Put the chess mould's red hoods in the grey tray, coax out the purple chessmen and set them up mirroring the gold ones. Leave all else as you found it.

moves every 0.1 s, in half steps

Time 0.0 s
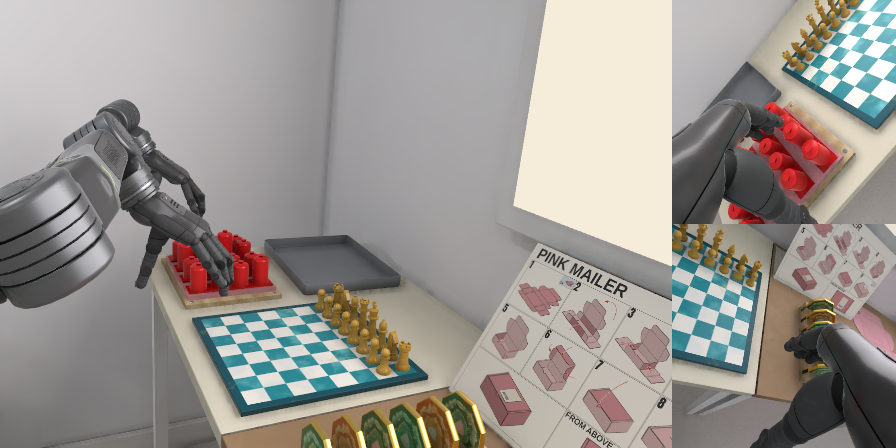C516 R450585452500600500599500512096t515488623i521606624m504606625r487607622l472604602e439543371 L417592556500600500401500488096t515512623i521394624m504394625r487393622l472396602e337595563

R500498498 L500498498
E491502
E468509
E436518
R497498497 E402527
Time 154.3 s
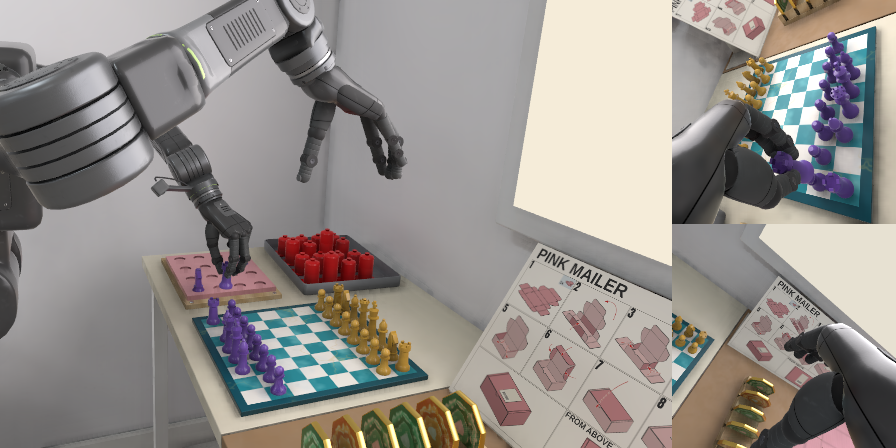C516 R506538442504600502591495542096t515488623i521606624m504606625r487607622l472604602e451518363 L454609527504600498413504549008t515466624i524443625m506442625r490458556l478458551e384538599

L534482399e585520448
L533482401e582516442
L534480402e579512435
L534482399e579512427
L533488401e572512422
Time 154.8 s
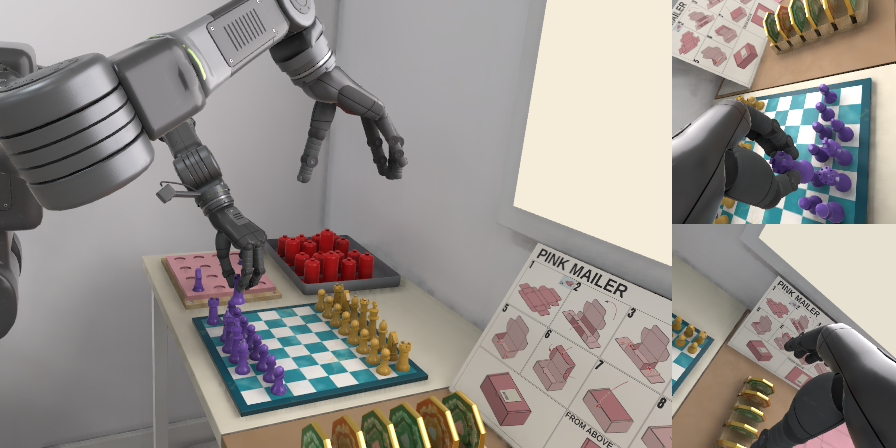C516 R506538442504600502591495542096t515488623i521606624m504606625r487607622l472604602e451518363 L464605500504600498413504549008t515466624i524443625m506442625r490458556l478458551e406542583

L534492399e566514417
L533500401e560514412
L533512401t501485495i498507497m500508496r500499500e552520409
L531532410t501483494i498508497m500509496e541530410
L526550419e529538416
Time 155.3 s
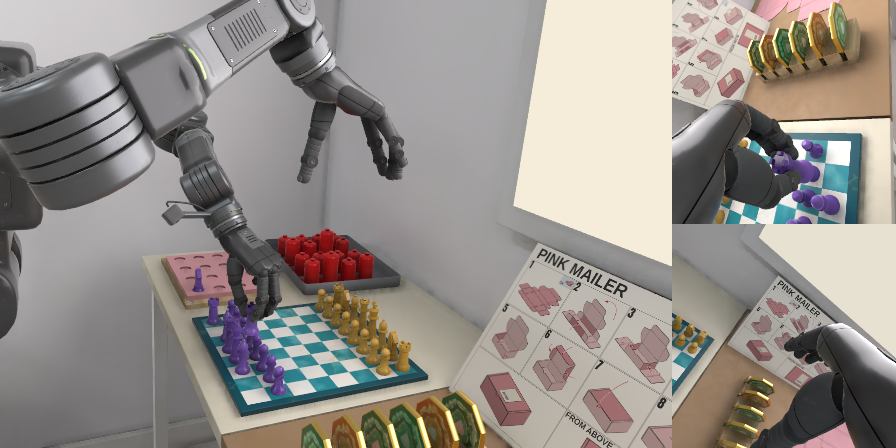C516 R506538442504600502591495542096t515488623i521606624m504606625r487607622l472604602e451518363 L473608474504600498413504549008t515466624i523443625m506442625r490457556l478458551e422547560

L518564442e510554433
L510570465e490574451
L504562485e480574471
L499548494e478562480
L500524500e485536490
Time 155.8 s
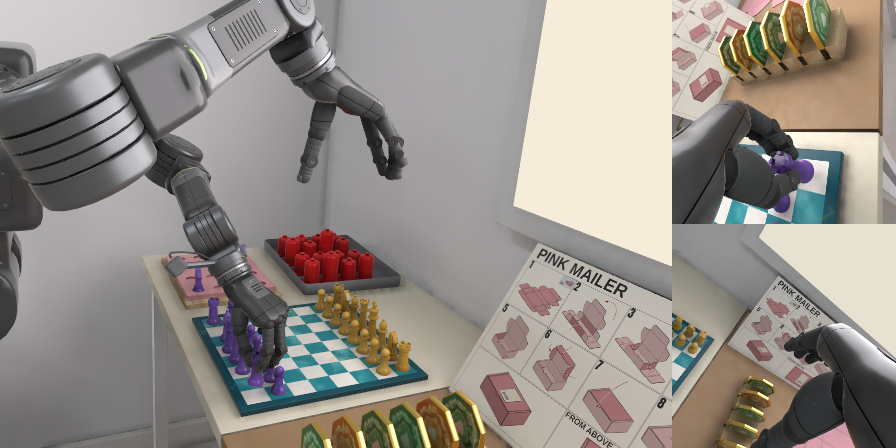C516 R506538442504600502591495542096t515488623i521606624m504606625r487607622l472604602e451518363 L477624464504600498413504549008t515466624i523443625m506442625r490457556l478458551e420563548

L497508500
hold
hold
hold
hold
L498496503
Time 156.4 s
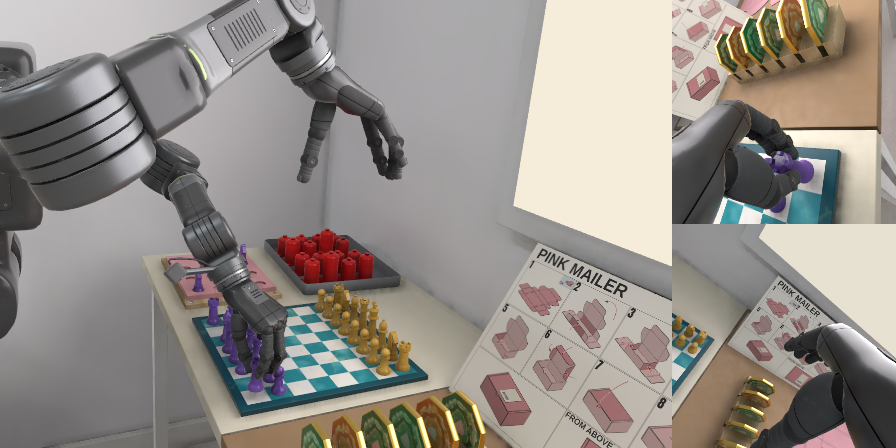C516 R506538442504600502591495542096t515488623i521606624m504606625r487607622l472604602e451518363 L477625464504600498413505549008t515466624i523443625m506442625r490457556l478458551e419565548

hold
L498496503
hold
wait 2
L497508500
L497516500t501488496i499506498m500507497e491522493
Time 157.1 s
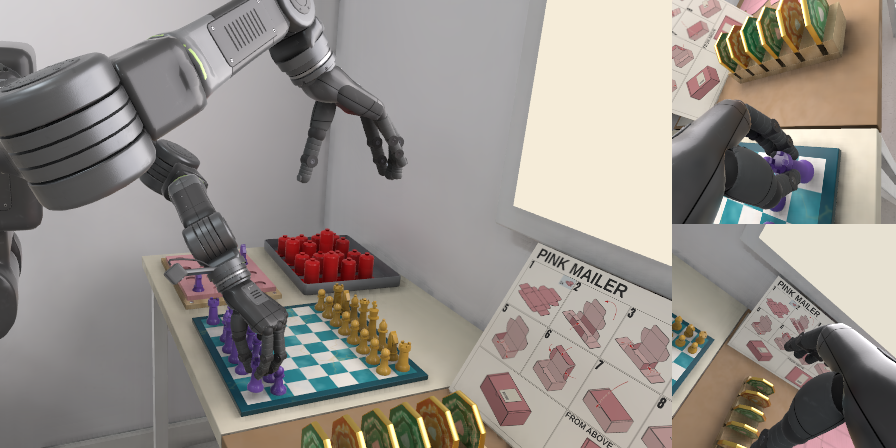C516 R506538442504600502591495542096t515488623i521606624m504606625r487607622l472604602e451518363 L477626464504600498413505549008t515466624i523443625m506442625r490457556l478458551e419565548

L497516500t500496499i500502499m500502499e486528492
L499510502t500501500i500499500m500499500e489522494
L499504502t500501500i500499500m500499500
Lt500501500i500498500m500498500
Lt500502500i500498500m500498500
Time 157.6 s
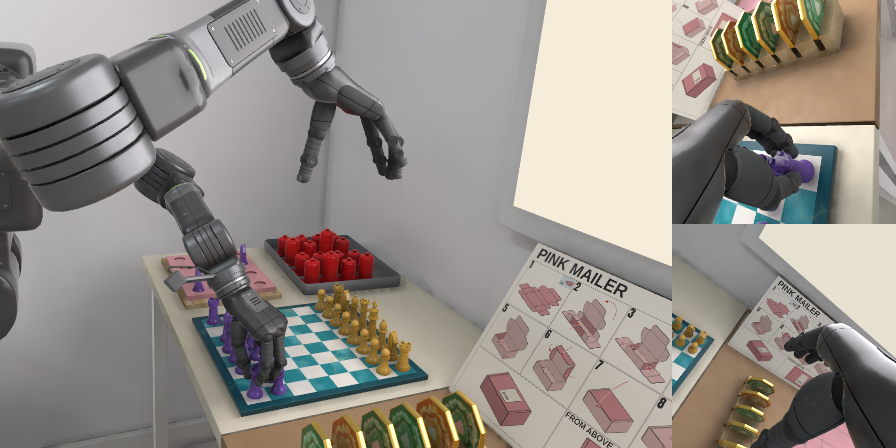C516 R506538442504600502591495542096t515488623i521606624m504606625r487607622l472604602e451518363 L477629464504600498413505549013t515468624i524441625m506439626r490457556l478458551e417569547

L498494503t500506500i500493500m500493500r500501501l500501501
L496478505t500509500i500490500m500491500r500502504e496502502
L495456509500498500500t500506500r500501503l501502505
L487438526500492500500r500501507l501501504
L478430544500486500500t500496501i500502501m500504500r500501507l501501507
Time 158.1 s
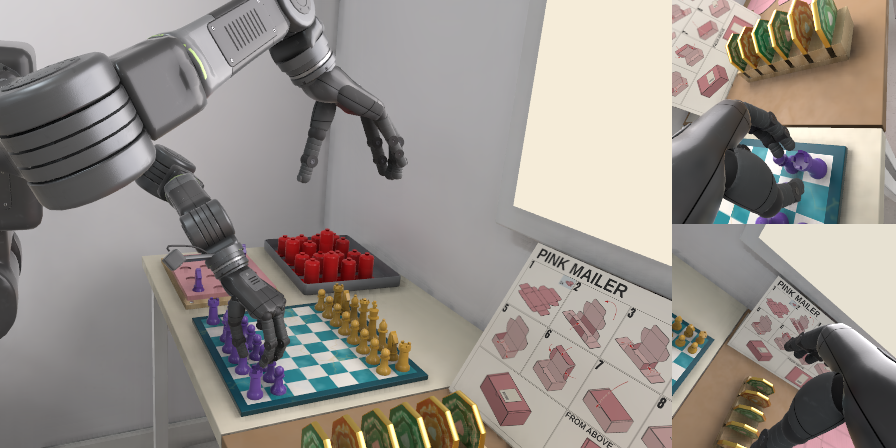C516 R506538442504600502591495542096t515488623i521606624m504606625r487607622l472604602e451518363 L475619468504600498411505545030t515476624i524431625m506430626r490459562l479460556e416568551

L467440571500480500500t500496500i500501500m500503499r500501505
L459452590500476500500t500490498i499504499m500505498r499500500l500500501
L452470602500472500500t500498500i500502500m500501500r500500501l500500501e459494577
L449484605500470500500t500494499i500504500m500503500r500500499l500500499e452498577
L449496605502470501500t500503501i500500501m500500501r500500501l500500501e443502572
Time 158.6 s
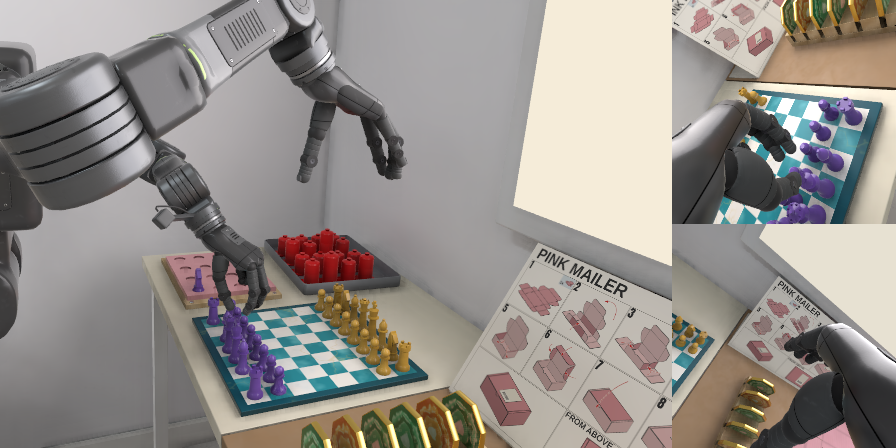C516 R506538442504600502591495542096t515488623i521606624m504606625r487607622l472604602e451518363 L464610492506600499403506523017t515468624i524436625m506436625r490460565l479461559e407566570

L449502605502468501500e435504569
L451506607502468501500i500499500e429502566
L450510608499468502500m500499500e423500564
L450508608499470502500e420494562
L450508608502470501500e417490556
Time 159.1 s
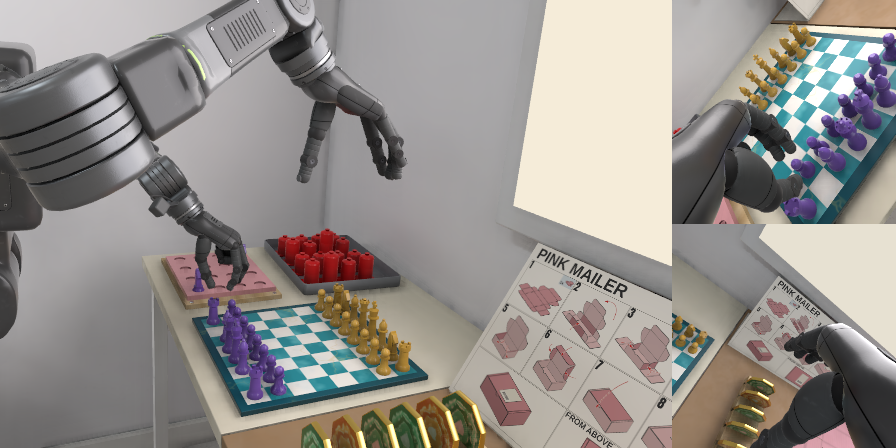C516 R506538442504600502591495542096t515488623i521606624m504606625r487607622l472604602e451518363 L451612520505600500400505495021t515471624i523435625m506435625r490460566l478461560e387566587

L450510608502470501500e413484551
L451510604500470500500e413480546
L451510604500470500500e411476541
L452512605502470501500e413472536
L455514595502472501500e422472527
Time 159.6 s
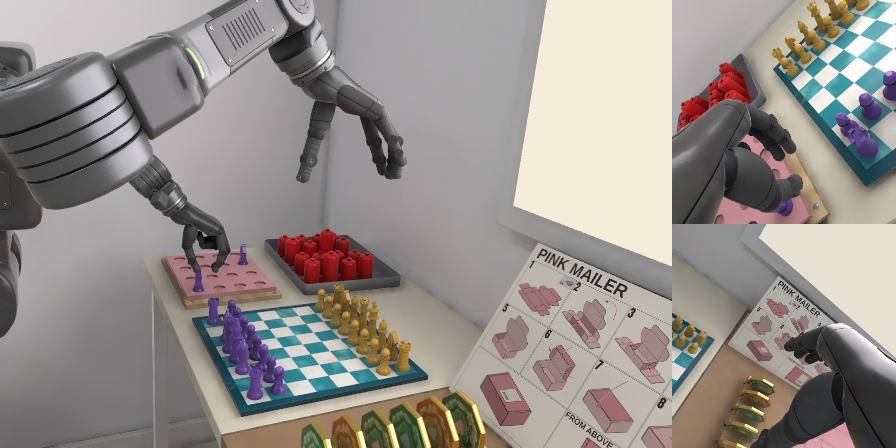C516 R505538442504600502591495542096t515488623i521606624m504606625r487607622l472604602e450518363 L438615548505600502405505468021t515471624i523435625m506435625r490460566l478461560e363561599

L462514583500476500500
L470516563500482500500
L480514545500488500500
L489510524
hold
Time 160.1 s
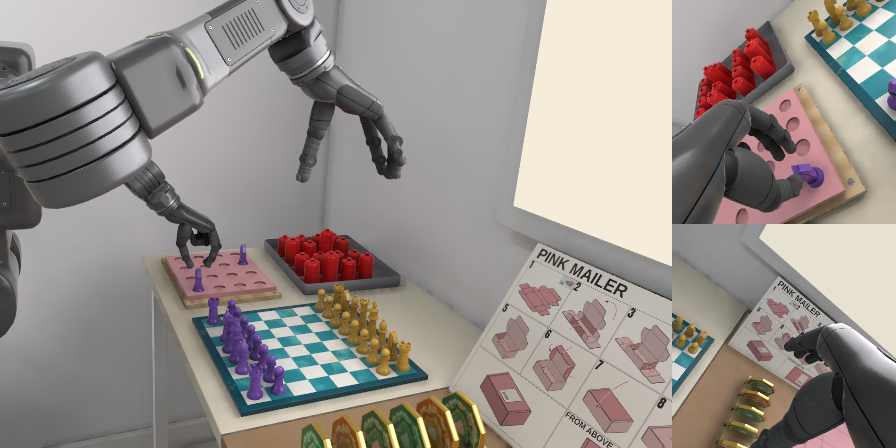C516 R505538442504600502591495542096t515488623i521606624m504606625r487607622l472604602e450518363 L432618560505600502410505457021t515471624i523435625m506435625r490460566l478461560e351556602

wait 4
L500500500500498500500
hold
hold
L500500500
hold
L500502500
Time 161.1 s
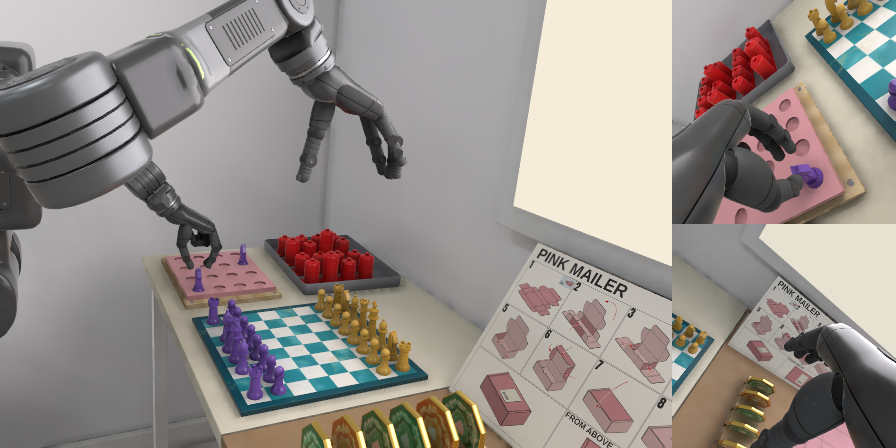C516 R505538442504600502591495542096t515488623i521606624m504606625r487607622l472604602e450518363 L432619560504600502410505456021t515471624i523435625m506435625r490460566l478461560e351557602

L499514502
L498528503t500497500i500503500m500503500
L499530502t500495500i500505500m500505500
L499520502t500495500i500505500m500505500
L498508499t500496500i500505500m500505500
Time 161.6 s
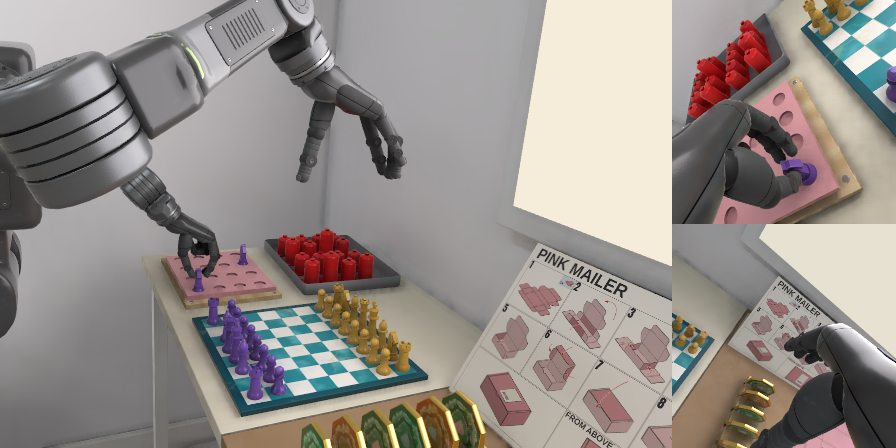C516 R505538442504600502591495542096t515488623i521606624m504606625r487607622l472604602e450518363 L432624560504600502410505456013t515467624i524439625m506439625r490460566l478461560e351559601

Lt500496500i500505500m500505500
L500500500t499500500i500505500m500505500
Lt500501500m500500499
Lt501492498i499503499m500503498r500500499l501500499
Lt502484495i499505498m499506497r500500497l501500497
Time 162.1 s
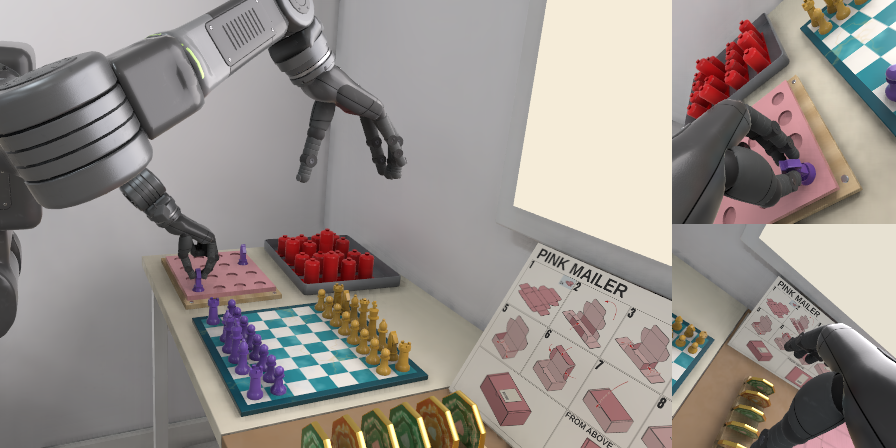C516 R505538442504600502591495542096t515488623i521606624m504606625r487607622l472604602e450518363 L432625560505600502410505456009t515466625i524444626m507442625r490460566l479461559e351559601

L499496502t502479492i498507496m499509496
L499492502t502481493i498508496r500500497l501500497
L499484502i498510496m500510496r500500497
L501480498l500500498
L507474488r500500497l500500498
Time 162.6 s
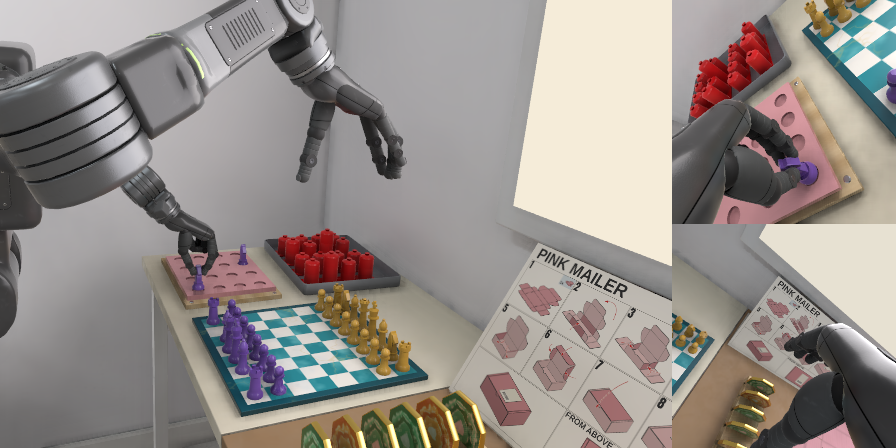C516 R505538442504600502591495542096t515488623i521606624m504606625r487607622l472604602e450518363 L432622560505600502410505456006t516464624i523443625m507442625r490460561l479461555e351558601

L512470472e530502498
L520468452r500499497l500499498e553512491
L528466436
L535466421
L540464412i499509497r500499498l500499498
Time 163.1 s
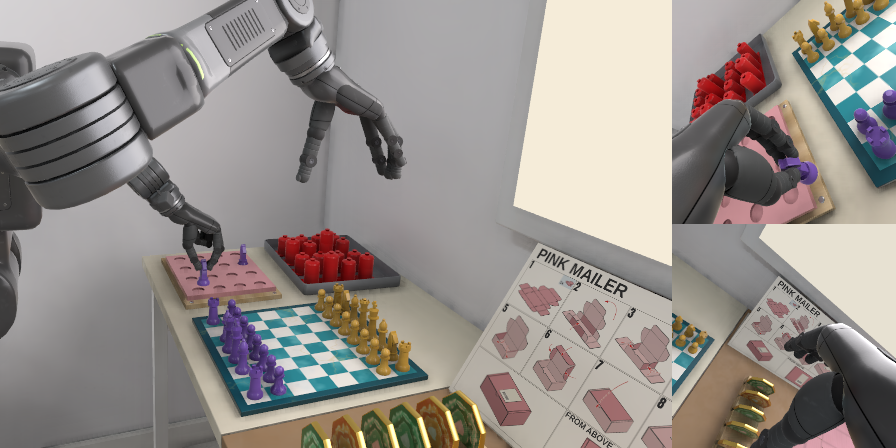C516 R505538442504600502591495542096t515488623i521606624m504606625r487607622l472604602e451518363 L438614546505600502410505456006t516464624i523443625m507442625r490459558l478460553e365563598

L541466407
L539470409e603528439
L538486410t501482494r500498499l500499500e595524432
L534510419e574526433
L523542442
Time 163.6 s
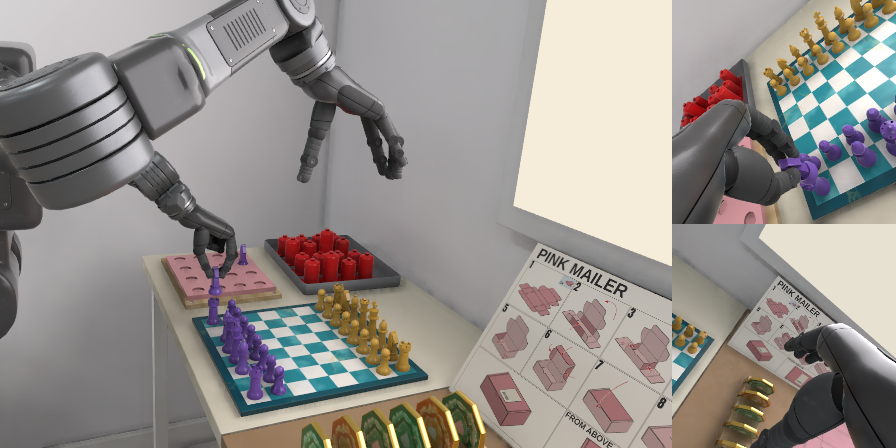C516 R506538442504600502591495542096t515488623i521606624m504606625r487607622l472604602e451518363 L449610522504600502410505456006t516464624i524443625m507442625r490457556l478458551e390571582

L512562469
L503560490
L498546499
L499526502
hold
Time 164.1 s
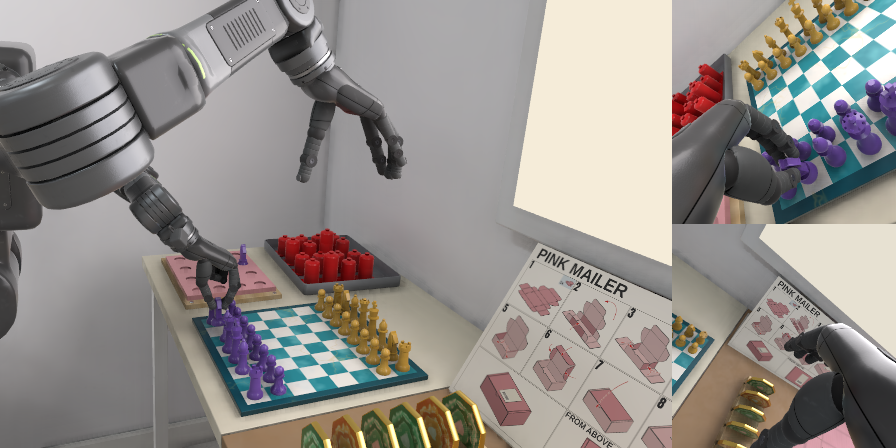C516 R505538442504600502591495542096t515488623i521606624m504606625r487607622l472604602e451518363 L451623518504600502410505456006t516464624i524443625m507442625r490457556l478458551e389577577

hold
hold
hold
hold
L498498503
hold
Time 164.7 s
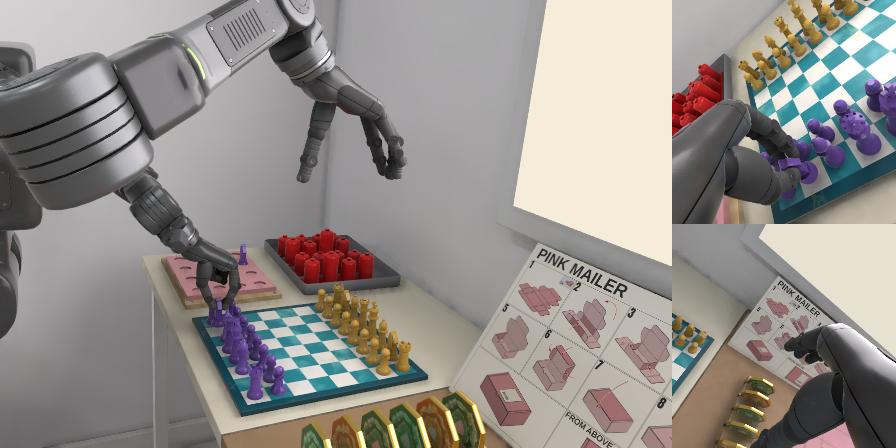C516 R506538442504600502591495542096t515488623i521606624m504606625r487607622l472604602e451518363 L451623518504600502410505456006t516464624i524443625m507442625r490457556l478458551e389577577

L498498503
hold
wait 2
L496508502
L495516503t501486495i498507498m499507497
L498518503t500495499i499502499m499502499e499500502
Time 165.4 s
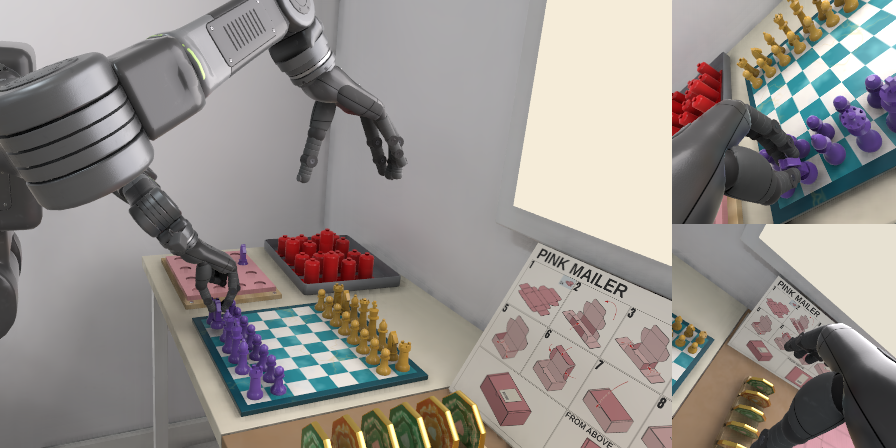C516 R506538442504600502591495542096t515488623i521606624m504606625r487607622l472604602e451518363 L451625519504600502410505456006t516464624i524443626m507442625r490457556l478458551e388578577

L499510502t500501500i500499500m500499500
Lt500501500
Lt500502500i500498500m501498500
Lt500502500i500498500m500498500
L499496502t500505500i500494500m500495500r500501501l500501501
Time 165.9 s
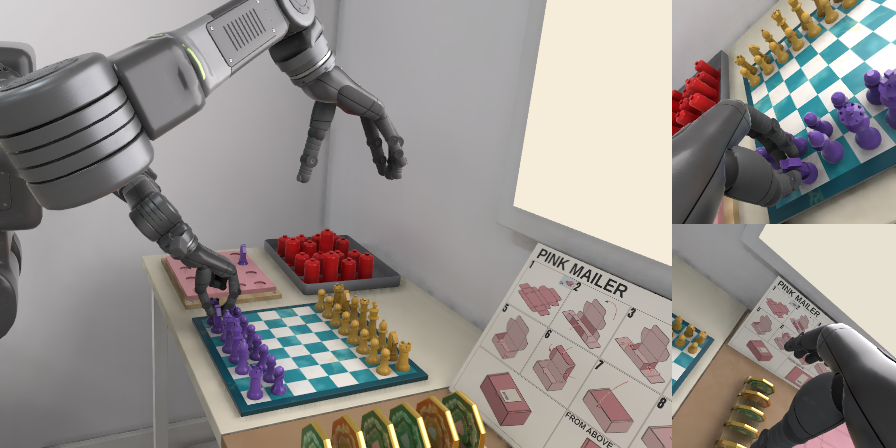C516 R506538442504600502591495542096t515488623i521606624m504606625r487607622l472604602e451518363 L451626519504600502410505456012t515467625i524441626m507440626r490457556l478458551e388578577

L499482507i500494500m499495500r500501502l500500503
L498464516r500502506l500501504
L497452536r500501504l501502506
L498450560r500503504
L499460581r500502503l500500502e464454558
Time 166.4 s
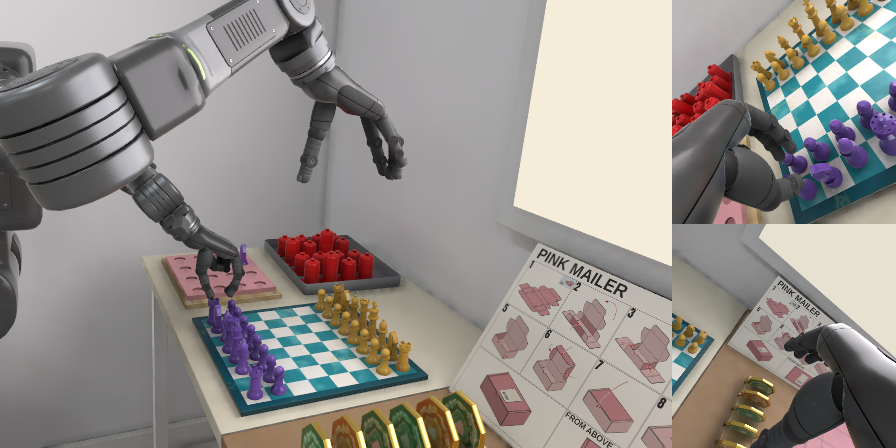C516 R506538442504600502591495542096t515488623i521606624m504606625r487607622l472604602e451518363 L451618526505600502410505456022t515471625i524435626m507435626r490460561l478460557e386573583

L500470597r500501503l500500502
L499480604
L497488607r500499503l501501501
L498496606r500499501
L499500607r500499501e438454540
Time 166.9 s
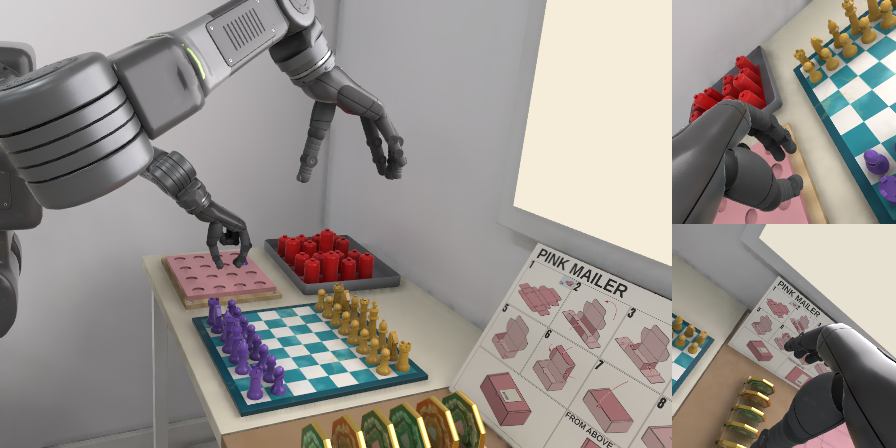C516 R505538442504600502591495542096t515488623i521606624m504606625r487607622l472604602e450518363 L450613552504600502410505456022t515472625i524435626m507435626r491460566l479461559e370561597

L499502607
L498502608
L498504606
L499504604
L499506607
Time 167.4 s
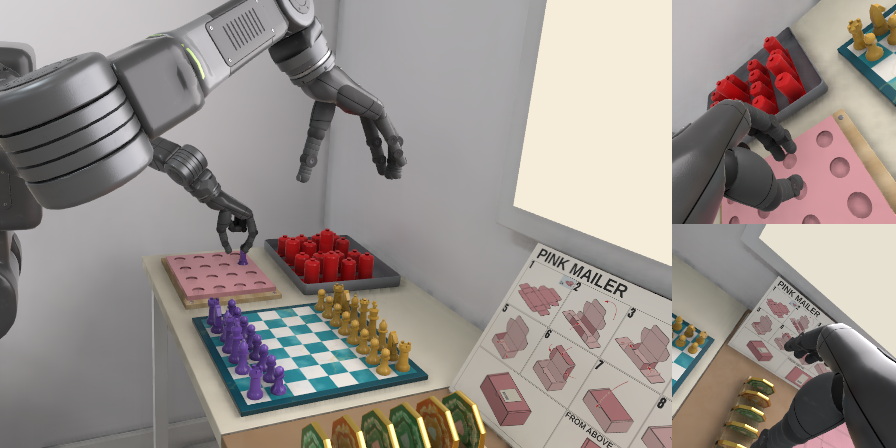C516 R505538442504600502591495542096t515488623i521606624m504606625r487607622l472604602e450518363 L450614580504600502410504457022t515472625i524435626m507435626r491460566l479461559e356552604

L499506607
L498508596e479478507
L498510583
L499512563
L499514543
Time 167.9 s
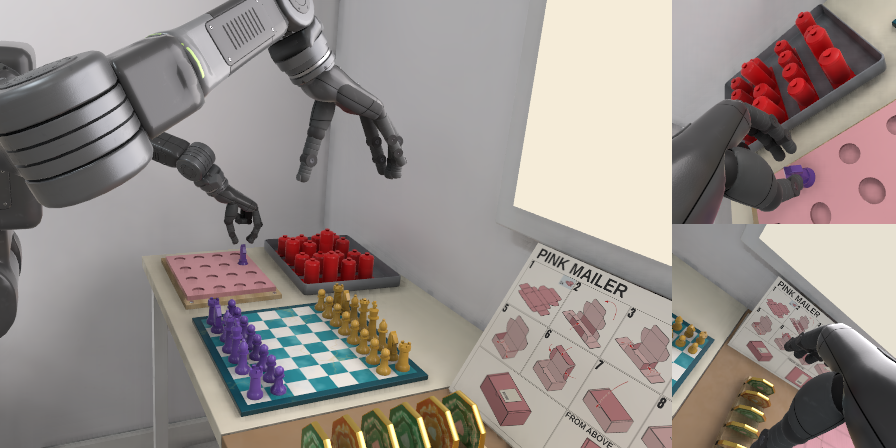C516 R505538442504600502591495542096t515488623i521606624m504606625r487607622l472604602e450518363 L450617603504600502410505457022t515472625i524435626m507435626r491460566l479461559e351548605

L498508522
L499502507
hold
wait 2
L498498499
L500498497
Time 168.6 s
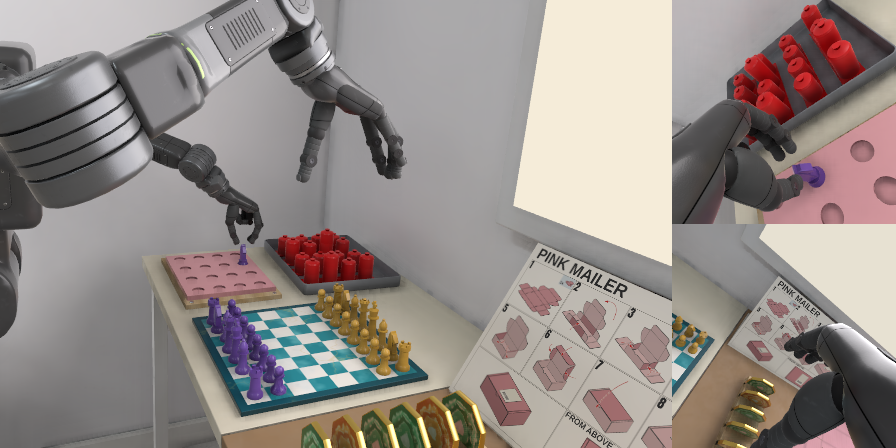C516 R505538442504600502591495542096t515488623i521606624m504606625r487607622l472604602e450518363 L450618606504600502410505456022t515472625i524435626m507435626r491460566l479461559e351548605

L498498496
hold
hold
hold
L500516500
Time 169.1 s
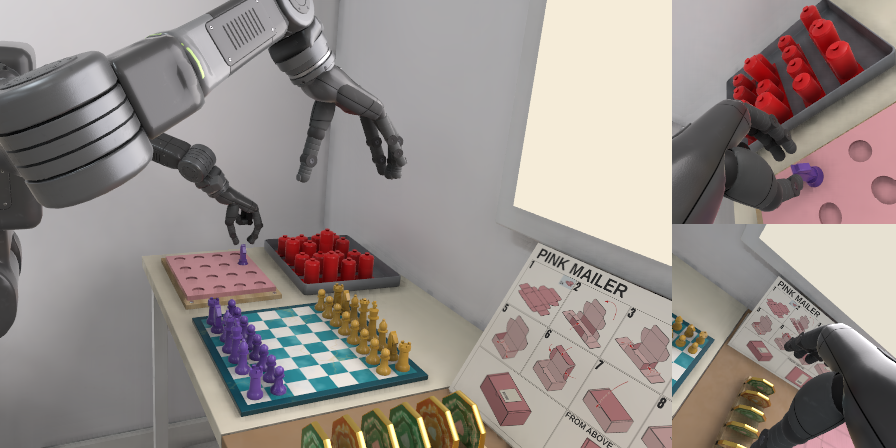C516 R505538442504600502591495542096t515488623i521606624m504606625r487607622l472604602e450518363 L450619606505600502410505456022t515472625i524435626m507435626r491460566l479461559e351548605

L500530500t500496500i500503500m500504500
L498530499t500494500i500506500m500506500
L498520499t500494500i500506500m500506500
Lt499494500i500506500m500506500
Lt499494500i500506500m500506500
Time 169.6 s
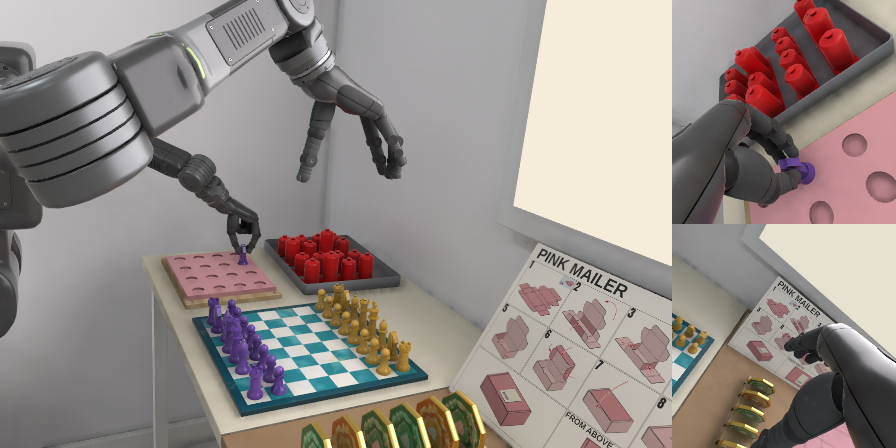C516 R505538442504600502591495542096t515488623i521606624m504606625r487607622l472604602e450518363 L450624606505600502410505456009t515465625i524442626m507441626r491460566l479461559e352551604

Lt500499499i500506499m500501499
Lt501494498i499503499m499504498
Lt502485495i498505498m499507496r499500498l500500498
Lt502478493i498507497m499510496r500500497
L500496500t502479492i498509496m500510495r500500497l501500497
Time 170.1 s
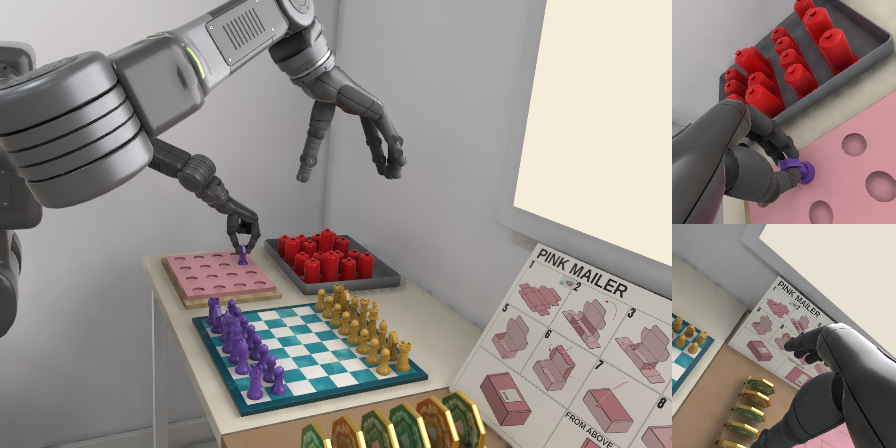C516 R505538442504600502591495542096t515488623i521606624m504606625r487607622l472604602e450518363 L450624606504600502410505456006t515464625i524443626m506442626r490460563l479461557e352551604

L500492500r500500497
L500484500r500500497l501499498
L500480497r500500497l500500498
L501476483
L504472463r500500497l500500498
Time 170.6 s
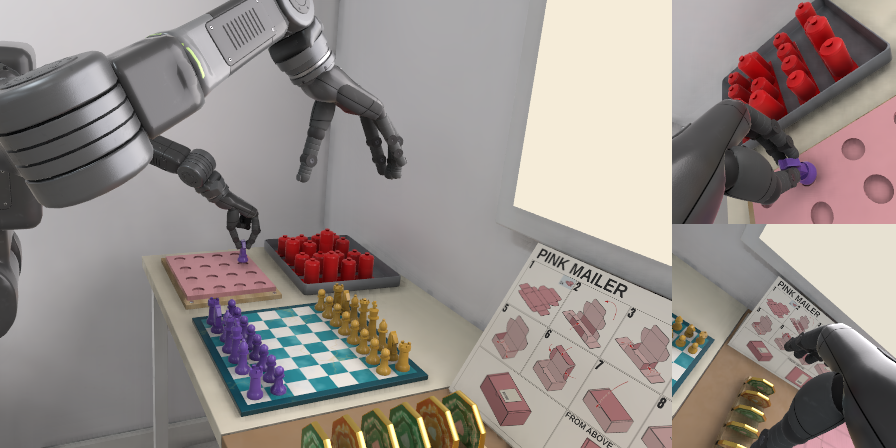C516 R505538442504600502591495542096t515488623i521606624m504606625r487607622l472604602e450518363 L450620603504600502410505456006t515464625i524443625m507442626r491460560l479461554e351550604

L511472438
L514472419e525506497
L514474402r499499499l500499498e534508496
L516472393
L517474388
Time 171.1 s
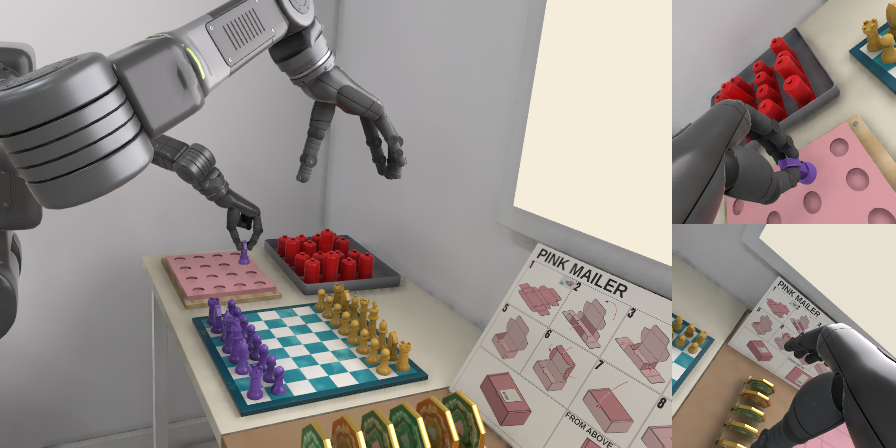C516 R505538442504600502591495542096t515488623i521606624m504606625r487607622l472604602e451518363 L454613580505600502410505456006t515464625i524443625m507442626r490459557l478459551e358552603

L517476388r500499499l500499499
L518478387
L518476387e578524470
L517476388r500498499e581520465
L517476388e583522456
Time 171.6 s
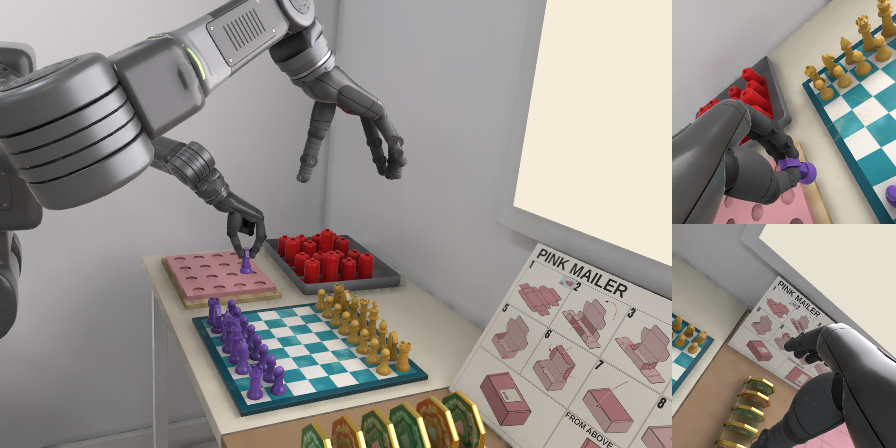C516 R506538442504600502591495542096t515488623i521606624m504606625r487607622l472604602e451518363 L459608550505600502410505456006t515464625i524443625m507442626r490457556l478458551e377559596

L517478388e586522446
L516476390e587520439
L514478389e586518430
L516478390e584514424
L516476390e579510417
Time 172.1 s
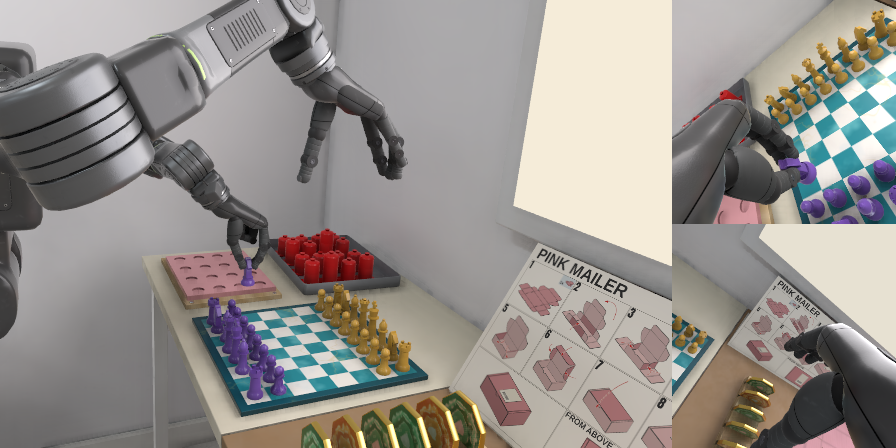C516 R506538442504600502591495542096t515488623i521606624m504606625r487607622l472604602e451518363 L465602520504600502410505456006t515464625i524443625m507442626r490457556l478458551e399564580

L516478390e573506412
L516482390e568504405
L516490390e558504401
L514502389e548506398
L513516390e544494402
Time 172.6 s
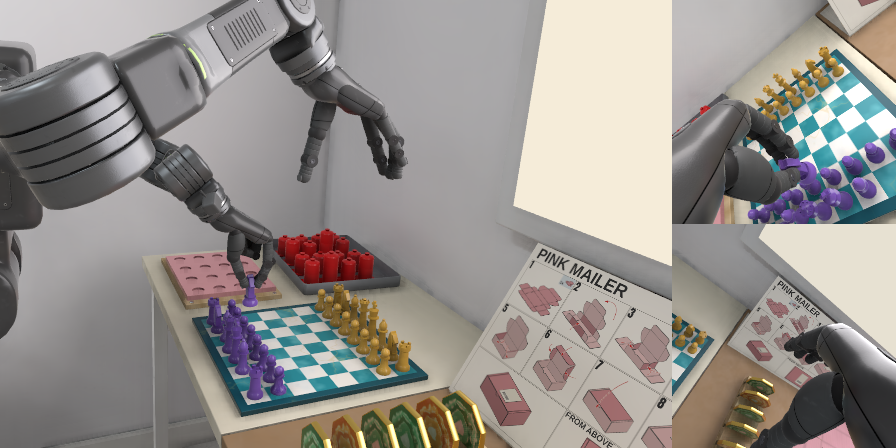C516 R506538442504600502591495542096t515488623i521606624m504606625r487607622l472604602e451518363 L470600490504600502410505456006t515464625i524443625m507442626r490457556l478458551e416565555

L513542400e534492412
L513560416e518510420
L508572442e494534437
L503576467
L498566486
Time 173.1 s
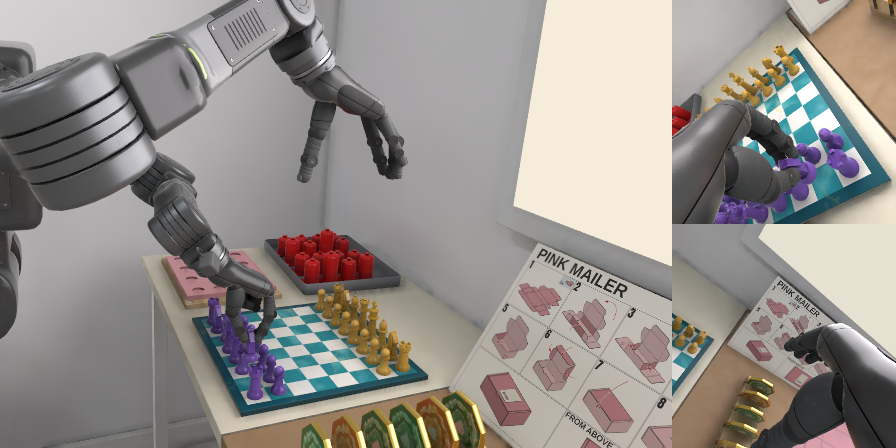C516 R506538442504600502591495542096t515488623i521606624m504606625r487607622l472604602e451518363 L473617473504600502410505456006t515464625i524443625m507442626r490457556l478458551e419569536

L498552496
L498528499
hold
hold
hold
hold
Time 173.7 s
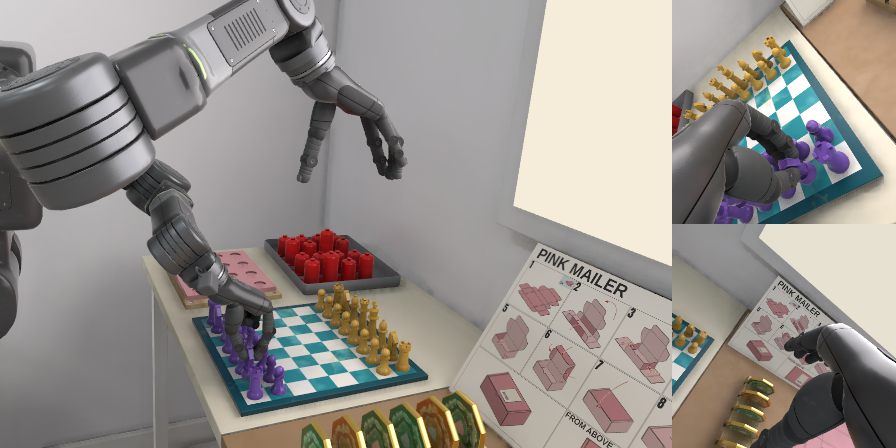C516 R506538442504600502591495542096t515488623i521606624m504606625r487607622l472604602e451518363 L473623473504600502410505456006t515464625i524443625m507442626r490457556l478458551e417573535

hold
L498498503
L498496506
hold
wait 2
L497510500499500502500
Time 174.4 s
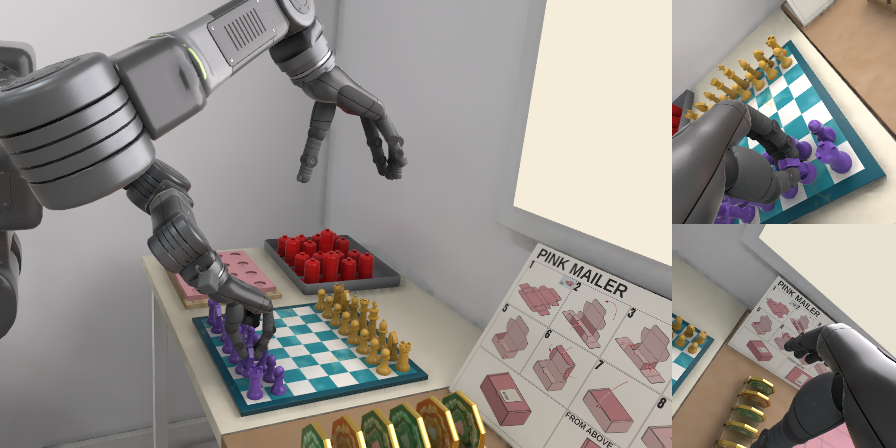C516 R506538442504600502591495542096t515488623i521606624m504606625r487607622l472604602e451518363 L473623474504600502410505456006t515464625i524443625m507442626r490457556l478458551e417573536

L497518500t501485495i499506498m499508497
L497516500497500500500t500495498i500502499m499503499
L497510500t500501500i500499500m500499500
Lt500501500i500499500e494510498
Lt500501500i500498500m501498500
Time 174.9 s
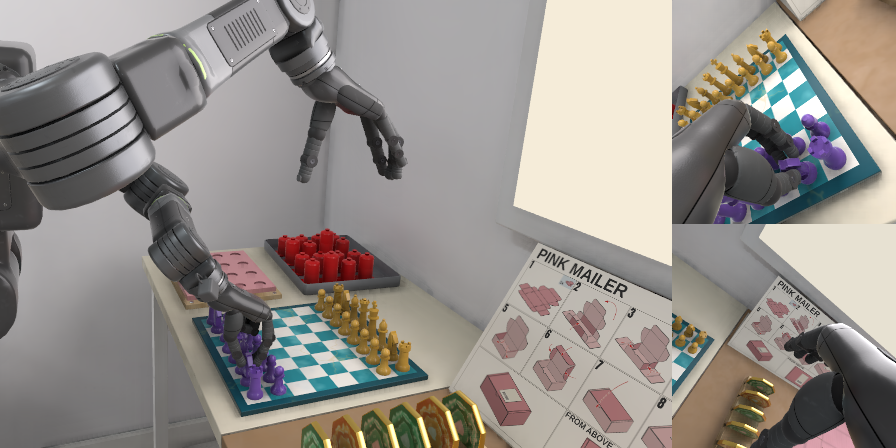C516 R506538442504600502591495542096t515488623i521606624m504606625r487607622l472604602e451518363 L472626473504600500410504456010t515466625i524442626m507441626r490457556l478458551e416575535

Lt500502500i500498500m500498500
L499494504t500505500i500495500m500494500r500501501l500501501
L498480509t500506500i500494500m499495499r500501502l501503503
L493462518t500504500r500502506l500501504
L487448536r500501504l500501503
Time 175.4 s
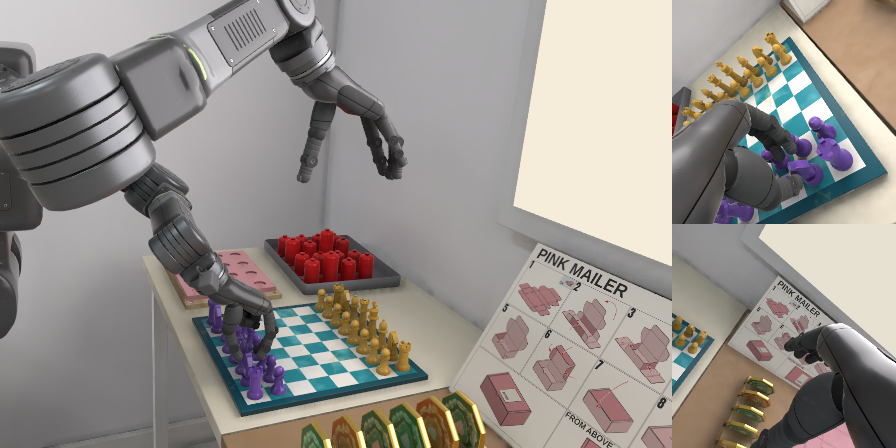C516 R506538442504600502591495542096t515488623i521606624m504606625r487607622l472604602e451518363 L472623475504600500410504456022t515472625i524435625m507435625r490458559l478461553e416574538

L481444559r500501507l500500505
L476448581
L471454594t500502500i500498500m500498500r500501503l501500504e482480590
L469462600t500507500i500493500m500492500r500500501e474478594
L469466603t500513500i500487500m500487500r500500501e465478592
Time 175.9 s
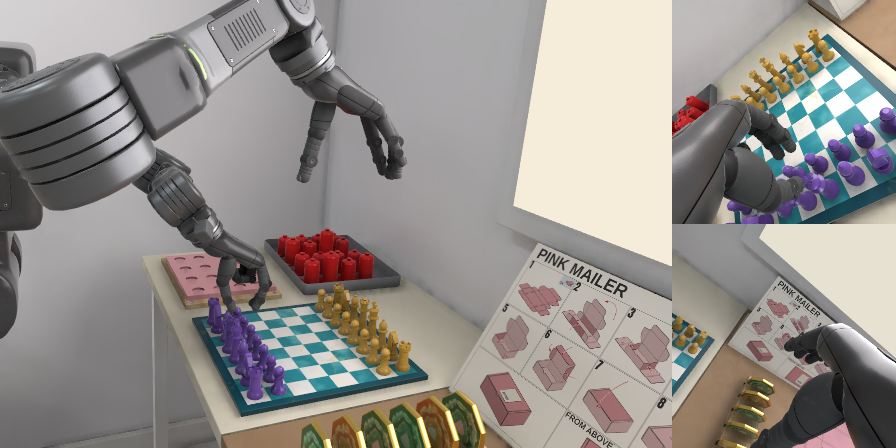C516 R506538442504600502591495542096t515488623i521606624m504606625r487607622l472604602e451518363 L466610496504600500410504456028t515475625i524432625m507432625r490460565l479461559e412570559

L469470603t500516500i500484500m500484500e455480592
L469474603t500517500i500484500m500484500e447478589
L468476608e439474589
L468476605
L468476605
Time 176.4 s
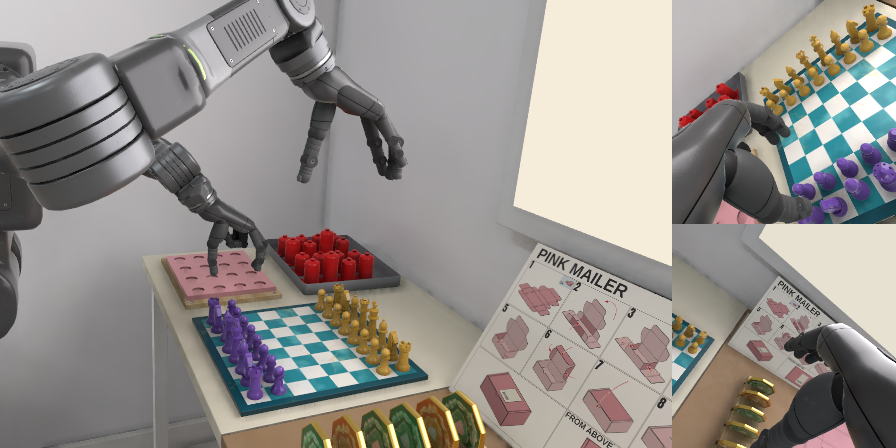C516 R506538442504600502591495542096t515488623i521606624m504606625r487607622l472604602e451518363 L458603523504600500410504456069t515495625i524412626m507411625r490460566l479461560e396564582

L468476605
L467476606e414458570
L468476608
L468476608
L467480602
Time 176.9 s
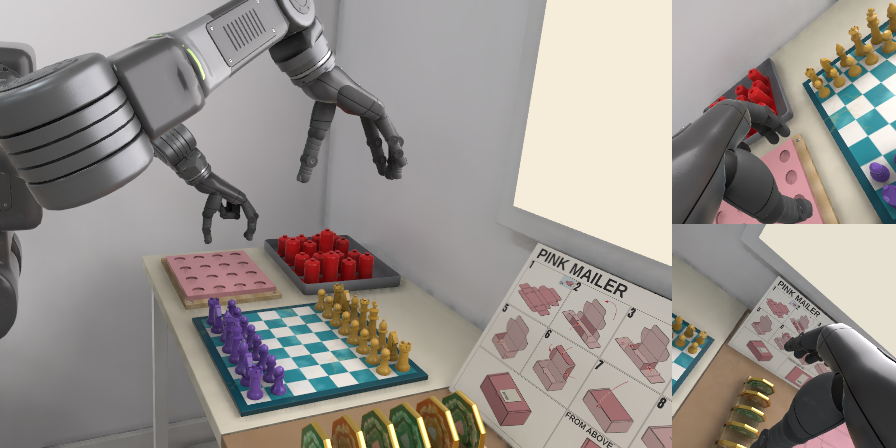C516 R506538442504600502591495542096t515488623i521606624m504606625r487607622l472604602e450518363 L449597551504600500410504456070t515496625i524411626m507411625r490460566l479461560e372554600

L473484588
L480488571
L487494538
hold
L500500500
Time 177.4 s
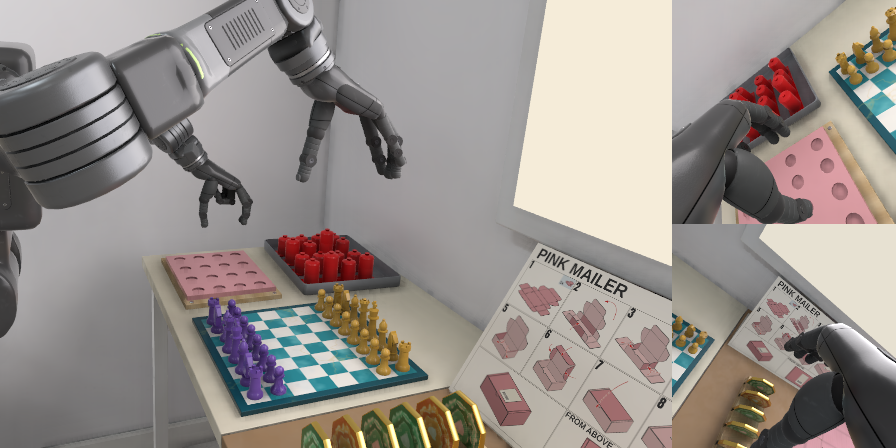C516 R505538442504600502591495542096t515488623i521606624m504606625r487607622l472604602e450518363 L445595566504600500410504456070t515496625i524411626m507411625r490460566l479461560e358548605

hold
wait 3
L498500499
hold
hold
hold
